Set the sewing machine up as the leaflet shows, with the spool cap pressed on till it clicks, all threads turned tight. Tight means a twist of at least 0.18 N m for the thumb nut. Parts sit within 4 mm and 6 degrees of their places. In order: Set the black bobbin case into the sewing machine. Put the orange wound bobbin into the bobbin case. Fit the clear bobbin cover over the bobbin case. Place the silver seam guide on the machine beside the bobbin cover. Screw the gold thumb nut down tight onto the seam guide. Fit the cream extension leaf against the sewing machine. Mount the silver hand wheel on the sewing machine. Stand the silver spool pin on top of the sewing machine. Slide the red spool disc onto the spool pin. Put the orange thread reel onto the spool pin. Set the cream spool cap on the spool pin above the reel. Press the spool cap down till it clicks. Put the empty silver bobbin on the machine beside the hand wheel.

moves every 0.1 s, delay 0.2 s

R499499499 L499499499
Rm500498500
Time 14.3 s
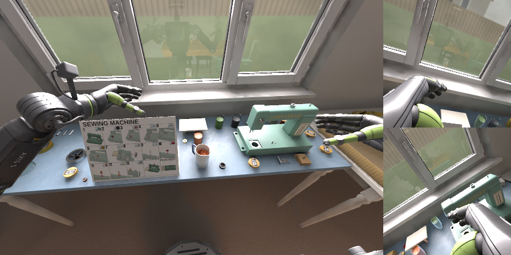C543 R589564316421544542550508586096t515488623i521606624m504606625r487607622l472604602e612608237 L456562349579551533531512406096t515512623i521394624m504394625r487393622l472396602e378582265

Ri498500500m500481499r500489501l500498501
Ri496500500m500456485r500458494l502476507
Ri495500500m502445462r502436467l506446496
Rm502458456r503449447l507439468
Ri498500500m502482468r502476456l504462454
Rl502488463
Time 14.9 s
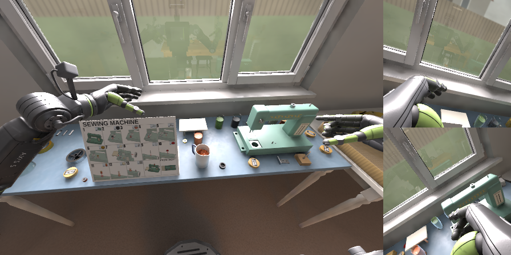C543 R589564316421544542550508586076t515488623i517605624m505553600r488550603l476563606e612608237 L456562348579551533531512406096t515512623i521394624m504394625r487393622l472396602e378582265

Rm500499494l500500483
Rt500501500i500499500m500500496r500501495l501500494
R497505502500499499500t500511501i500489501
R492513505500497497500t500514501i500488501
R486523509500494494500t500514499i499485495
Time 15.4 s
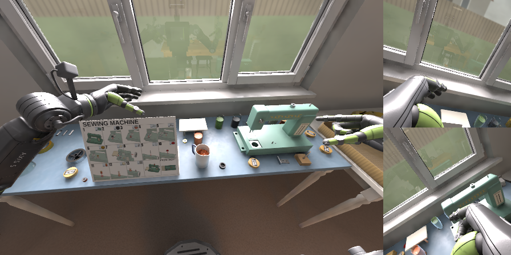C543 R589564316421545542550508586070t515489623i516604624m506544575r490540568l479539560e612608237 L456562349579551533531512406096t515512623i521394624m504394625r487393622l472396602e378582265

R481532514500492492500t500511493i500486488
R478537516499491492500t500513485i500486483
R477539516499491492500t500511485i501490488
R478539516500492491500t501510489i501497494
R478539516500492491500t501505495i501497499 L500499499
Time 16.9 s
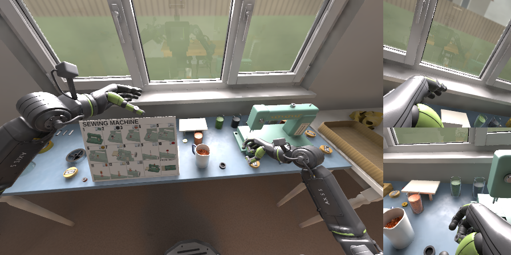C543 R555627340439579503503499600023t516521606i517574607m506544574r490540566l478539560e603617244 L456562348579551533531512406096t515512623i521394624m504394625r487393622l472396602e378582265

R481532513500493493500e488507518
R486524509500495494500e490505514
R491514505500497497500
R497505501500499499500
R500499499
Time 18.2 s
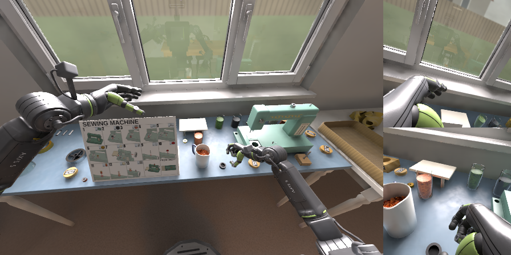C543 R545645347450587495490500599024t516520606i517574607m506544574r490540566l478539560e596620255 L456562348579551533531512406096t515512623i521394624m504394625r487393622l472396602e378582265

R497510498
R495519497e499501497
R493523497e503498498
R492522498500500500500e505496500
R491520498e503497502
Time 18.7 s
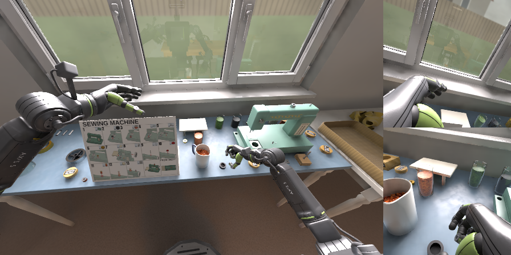C543 R544650346450587494489500599024t516520606i517574607m506544574r490540566l478539560e596621254 L456562348579551533531512406096t515512623i521394624m504394625r487393622l472396602e378582265

R491516498e499500501
R495509498
hold
R500499499
hold
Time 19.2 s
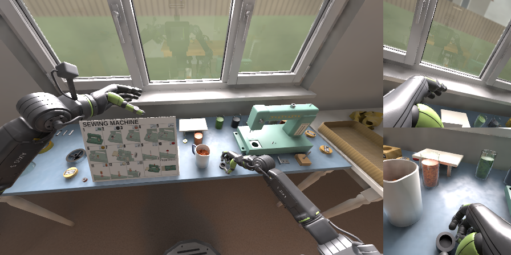C543 R540660345450587494489500599024t516520606i517574607m506544574r490540566l478539560e597620254 L456562348579551533531512406096t515512623i521394624m504394625r487393622l472396602e378582264

Rt500504500i500495500
hold
Ri500495500
Rt501503500i501495500
Ri501495500
Rt500499500i500499500
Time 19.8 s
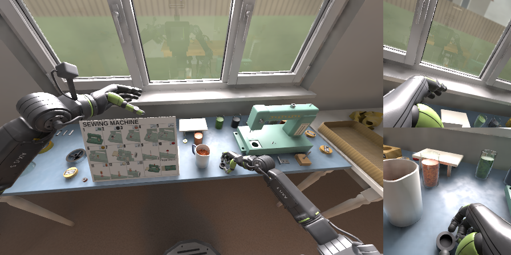C543 R540660346450587494489500599018t516524606i517569607m506544574r490540566l478539560e597620254 L456562348579551533531512406096t515512623i521394624m504394625r487393622l472396602e378582264

R500500499t500500499i500498499m500500499r500500499l500500499
Rt499503498i500497498m500500497r500500497l501500497
Rt500503499
Rt500505499i501496499m500500497r500500497
Ri501495499m500500497r500500497l500500498
Rm500500497l500500498
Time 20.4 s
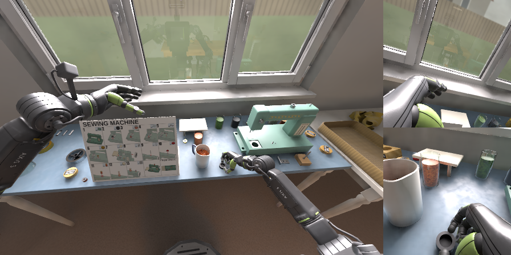C543 R540660346450587494489500599017t517524606i517568607m506544572r490540564l479540557e597620254 L456562348579551533531512406096t515512623i521394624m504394625r487393622l472396602e378582265

Rm500500497r500500497l501501498
Rm500500497r500500497l501501498
hold
Rm500500497r500501497l500500498
hold
Rm500500497l500501498
hold
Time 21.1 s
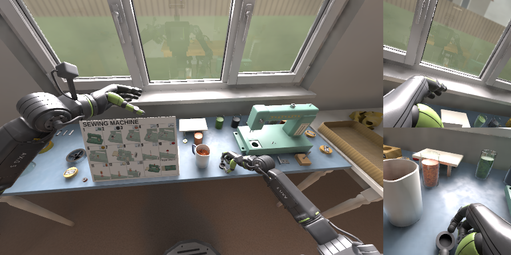C543 R540660346450587494489500599017t517524607i517568608m506544565r490541558l479541553e597620254 L456562348580551533531512406096t515512623i521394624m504394625r487393622l472396602e378582265

Ri501494498m500501498r500501499l500501499
hold
R500498500
R500493499r499501499
R500486499
R502479500
R506475502500502500500
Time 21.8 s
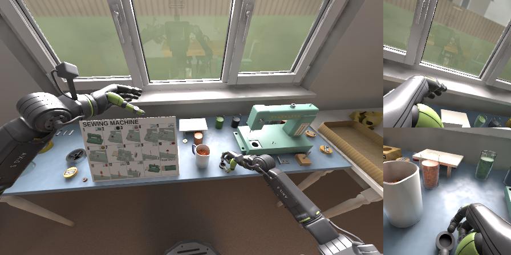C543 R540658345450587494489501599017t517524607i518568608m506545562r490542556l478542551e597620254 L456562348580551533531512406096t515512623i521394624m504394625r487393622l472396602e378582264

R520476508500506500500e507494503
R534478514500510500500e509493501
R543480517500512500500e512490501
R547480518500514500500e512489502
R549483519500514500500e511490503
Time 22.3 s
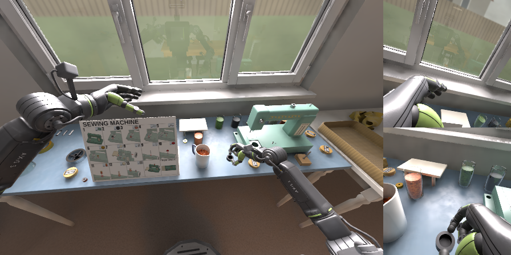C543 R551646350450587500500500600017t517524607i518568608m506545562r490542556l478542551e601617255 L456562348580551533531512406096t515512623i521394624m504394625r487393622l472396602e378582264

R549488519500514500500e508492504
R549493519500514500500e506494504
R549497520501514500500e504494506
R546500518501513500500e502496507
R540501516500512499500
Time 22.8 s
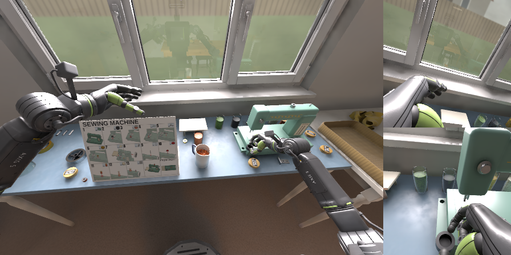C543 R578640362452587513527501596017t517524607i518568608m506545562r490542556l478542551e606611257 L456562348579551533531512406096t515512623i521394624m504394625r487393622l472396602e378582265

R530502512500509499500
R521501508501506500500
R511500503
R503498500500501499500
hold
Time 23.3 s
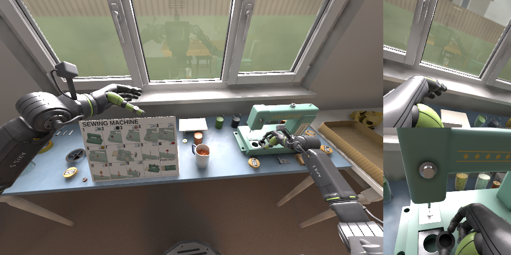C543 R596641369454586521543500590017t517524607i518568608m506545562r490542556l478542551e607609261 L456562348579551533531512406096t515512623i521394624m504394625r487393622l472396602e378582264

hold
hold
R499499499
R498499499
hold
hold
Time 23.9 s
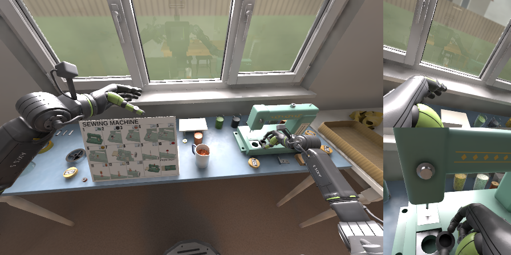C543 R596641369455587521543500590017t517524607i518568608m506545562r490542556l478542551e608609261 L456562348579551533531512406096t515512623i521394624m504394625r487393622l472396602e378582264

R499499499
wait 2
R491500501
R484501503499500499500
R483502504499500498500
R486503503e491506506
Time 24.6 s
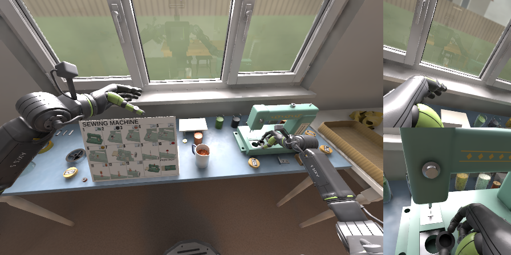C543 R593642370455587521543500590017t517524607i518568608m506545562r490542556l478542551e607609261 L456562348579551533531512406096t515512623i521394624m504394625r487393622l472396602e378582265

R493504502e492505504
R498505502
R500503501
hold
hold
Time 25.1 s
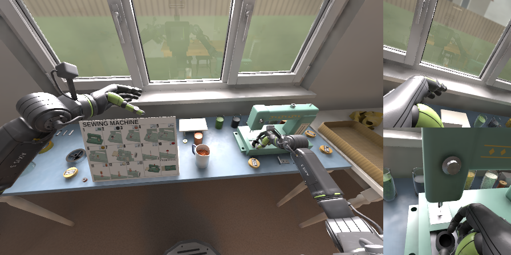C543 R588645372457588520543500590017t517524607i518568608m506545562r490542556l478542551e603612264 L456562348579551533531512406096t515512623i521394624m504394625r487393622l472396602e378582264

hold
hold
R501498499
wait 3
R501500499499500500500
R501502500
R500502500500500499500
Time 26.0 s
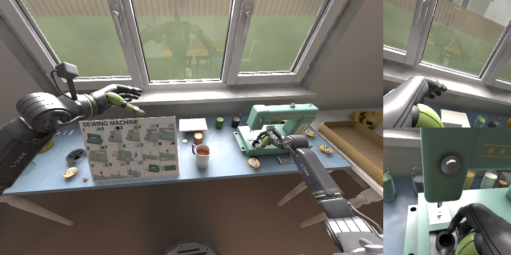C543 R589645372457588520543500590017t517524607i518568608m506545562r490542556l478542551e603612264 L456562348579551533531512406096t515512623i521394624m504394625r487393622l472396602e378582264

R500501500
R500501500
hold
R500500499
R500501499
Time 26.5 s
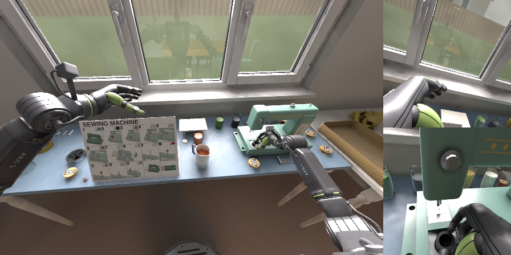C543 R589647372457588520543501590017t517524607i518568608m506545562r490542556l478542551e603612264 L456562348579551533531512406096t515512623i521394624m504394625r487393622l472396602e378582264

R500502499
R499503499
hold
R500500499
hold
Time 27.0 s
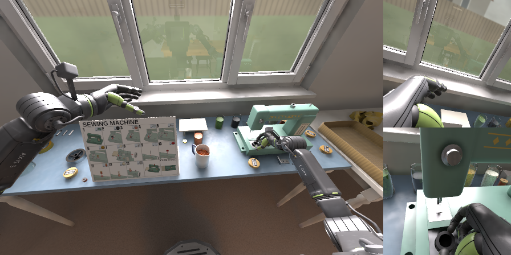C543 R589648372457588520543501590017t517524607i518568608m506545562r490542556l478542551e603612264 L456562348579551533531512406096t515512623i521394624m504394625r487393622l472396602e378582264

hold
Rt499503499i500496499
Rt500501500i500499500
Rt500499500i500501500
Rt500496500i500504500
Rt500494501i500506500
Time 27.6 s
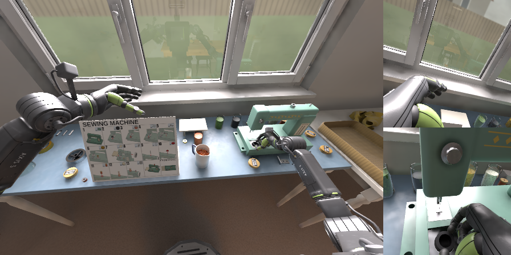C543 R589648372457588520543501590017t517524607i517568608m506545562r490542556l478542551e603612264 L456562348579551533531512406096t515512623i521394624m504394625r487393622l472396602e378582264

Rt499495500i499506500m500499505r500500503l501498502
Rm500498507r500499504l501497503
Rt499498499m500499508r500498507l500498505
Rm500500506r500500504
Rm500500505r500500504l500500503
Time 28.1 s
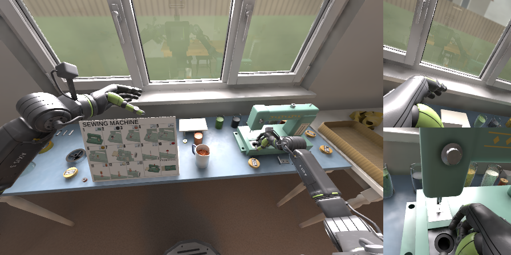C543 R589648372457588520543500590024t517520607i516575608m506543568r490542559l479539554e603612264 L456562348579551533531512406096t515512623i521394624m504394625r487393622l472396602e378582264

Rt500498500r500500502
Rr500500502l501500502
Rt500498500r500500502
R500494499l501500502
R501490498r500499501
R504489496t500499500r500499501l500500501
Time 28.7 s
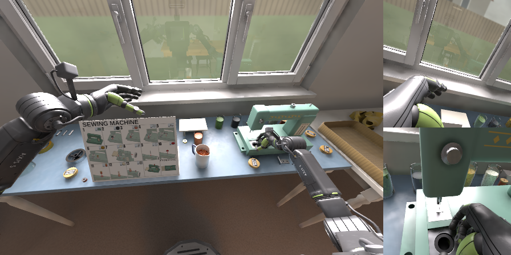C543 R589648372457588520543501590024t517520606i516575608m506543574r490541565l479539558e603612264 L456562348579551533531512406096t515512623i521394624m504394625r487393622l472396602e378582264

R508491495t500501500
R511492494
R512493493
R508495495
R503498498
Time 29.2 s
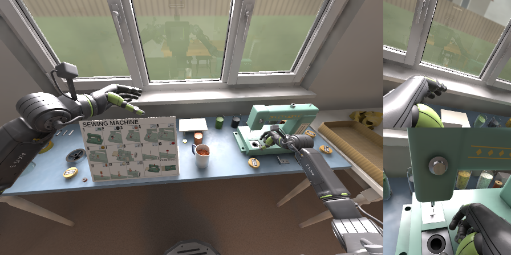C543 R593644370457588520543501590025t517519606i516575608m506543574r490540566l478539560e606610263 L456562348579551533531512406096t515512623i521394624m504394625r487393622l472396602e378582264

hold
hold
hold
Li499500500m500507500r500502500
Li497500500m500533494r500520501l501508504
Li495500500m501555473r501552487l503537506
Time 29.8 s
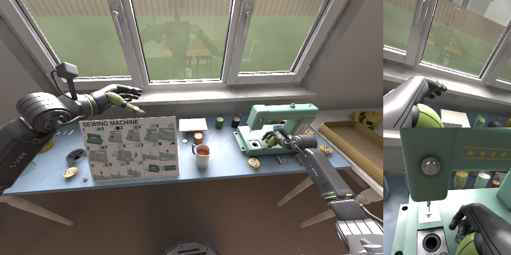C543 R595643370457588520543501590025t517519606i516575608m506543574r490540566l478539560e607609262 L456562348579551533531512406096t515512623i521394624m504394625r487393622l472396602e378582264

Li495500500m502551457r502562458l507561486
Lm502528460r502543447l506554460
Lm501509478r502515460l505527455
Lm500502492r501502486l501504473
Lm500501495r500500498l500500491
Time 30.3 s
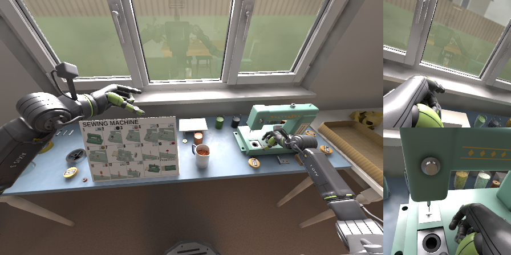C543 R595643370457588520543501590025t517519606i516575608m506543574r490540566l478539560e607609262 L456562348579551533531512406072t515512623i515395624m506455582r489460576l479461579e378582264

Lr500500498
Lr500499497l500500498e498497499
Le493487496
Ll500500498e489479494
Lr500500499l500500498e489478493
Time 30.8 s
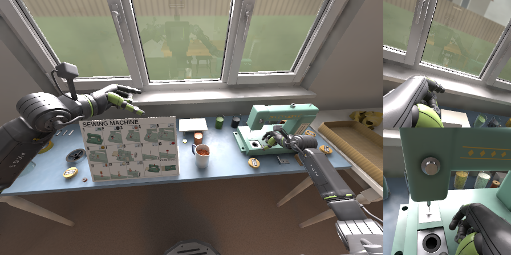C543 R595643370457588520543501590025t517519606i516575608m506543574r490540566l478539560e607609262 L456562348580551533531512406072t515512623i515395624m506457575r490460567l479461562e378582264

Le491477494
Le492478494
Le494479495
Le495480496
hold
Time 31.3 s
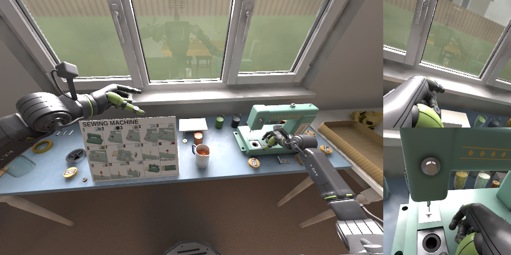C543 R595643370457588520543501590025t517519606i516575608m506543574r490540566l478539560e607609262 L456562348579551533531512406072t515512623i515395624m506457575r490460566l478461560e372570261

hold
Le500497500
hold
hold
hold
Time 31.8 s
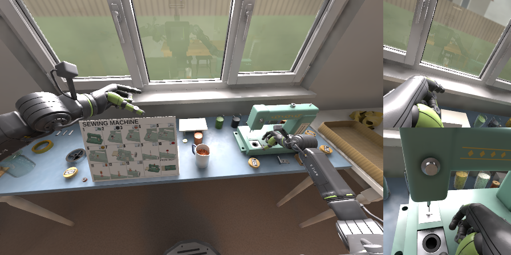C543 R595643370457588520543501590025t517519606i516575608m506543574r490540566l478539560e607609262 L456562348579551533531512406072t515512623i515395624m506457575r490460566l478461560e371564260

hold
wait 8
R496489494500498500500e501500498 L492505497499499501500t500497501i500506501
R491478488500496500500 L483512495498498503500t500488501i500517498
R486467482500495500500 L474519492497498505500i500517497
R483459477500493501500 L469524490496497506500t500489500i500515489
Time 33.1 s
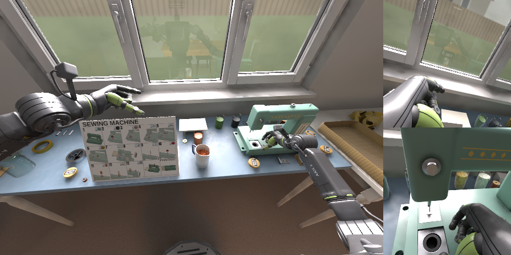C543 R594642369457588519542501591025t517519606i516575608m506543574r490540566l478539560e607609261 L454563348579552533532511406071t515512623i515396624m506457575r490460566l478461560e370564258

R480453474500491501500e515486490 L467526490496497506500t500491496i501513485
R479450472500491501500e514485493 L467527491496497506500t500489490i501511488
R478449472500491501500e514483495 L466528492496496507500t500487483i501510493
R478449472500491501500e513482498 L466528491495496507500t500490485i501509498
R478448472500490501500e512481501 L466526491495497506500t501490491i501505499
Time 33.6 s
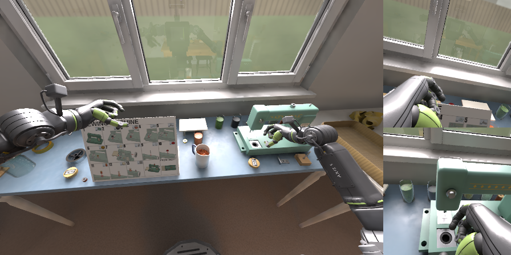C543 R585619357454588514530500595025t517519606i516575608m506543574r490540566l479539560e615602256 L438576344571562533536509407038t516493621i516423609m506457575r490460566l478461560e366562245

R479449472500490501500e510481504 L466527491495497506500t501490497i500504500
R481452474500491501500e509481506 L466527491496496507500t500497500i500503500m500500499
R482457476500492501500e508481508 L467527491496496507500t500494499i501510497m500500497r500500498l501499498
R486466481500494501500 L467527491495497507500t500499500i500501500m500499500r499500500l501500500
R491476487500496501500 L467527491495497506500t501497500m500500501r500500501
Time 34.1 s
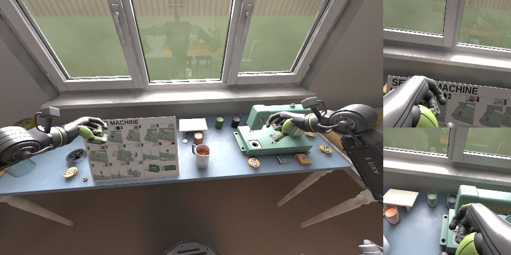C543 R574593343451587507514500599025t517519606i516575608m506543574r490540566l479539560e621592257 L419593340561573532541505409018t516477606i517432608m506457575r490460566l478461560e364560234

R496487493 L467527491496496506500t501498499i500501500m500500501r500500501
R499495498500499500500 L467527491496496507500t501498500i500498500
L467527491495497507500
L466527492495496507500m500500501
L467527492495496506500
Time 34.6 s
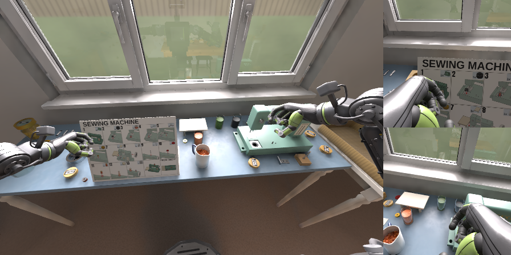C543 R569581337451587504508500600025t517519606i516575608m506543574r490540566l479539560e623586259 L400609335549582529546503411013t517473606i518435607m506457574r490460566l479461560e364558228

R500500499 L467527491496496506500
L467527491496496507500
L467528492495497507500
L467527492495497506500
L469528492496496506500
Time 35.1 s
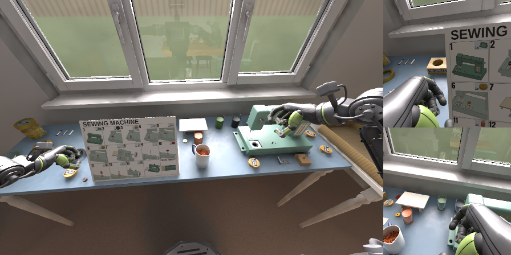C543 R569582337450587503507500600025t517519606i516575608m506543574r490540566l479539560e623587259 L381625331536590524552502415014t517473606i517432607m506457575r490460566l479461560e364558226

L475530494496496507500
L481531495495497506500
L490526498496497505500
L497521499497498504500
L500512499
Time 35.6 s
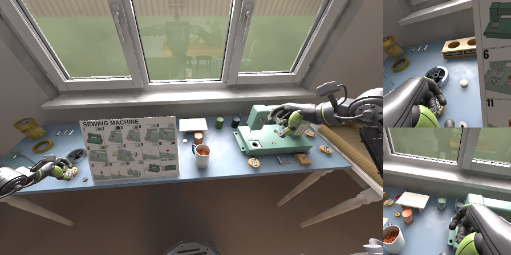C543 R569582337450587503507500600025t517519606i516575608m506543574r490540566l479539560e623587259 L365642327525595517557500418014t517473606i517432607m506457575r490460566l479461560e365563230

hold
hold
hold
hold
hold
R501499500 L500497499
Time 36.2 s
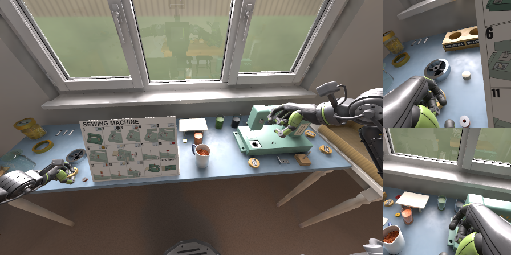C543 R569582337450587503507500600025t517519606i516575608m506543574r490540566l479539560e623587259 L364648327521597515558500419014t517473606i517432607m506457575r490460566l479461560e365565232

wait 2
L501499500
hold
L501500500
L504509500
L507518501
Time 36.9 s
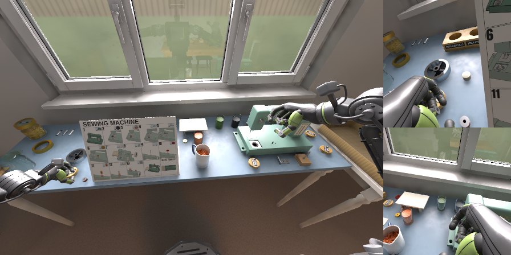C543 R569582337450587503507500600025t517519606i516575608m506543574r490540566l479539560e623587259 L364647327521597515558500419014t517473606i517432607m506457575r490460566l479461560e365565232

L508521502
L507521503
L505519502e503510511
L504516502e502506510
L503509501500500500500e501504506
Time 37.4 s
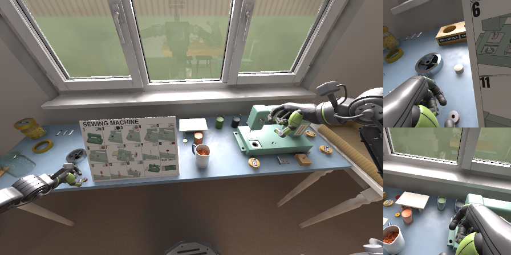C543 R569582337450587503507500600025t517519606i516575608m506543574r490540566l479539560e623587259 L368658328521597515558500419014t517473606i517432607m506457575r490460566l479461560e366570236

Le501504500
hold
hold
L500498500t500495500i500504500
L500497500
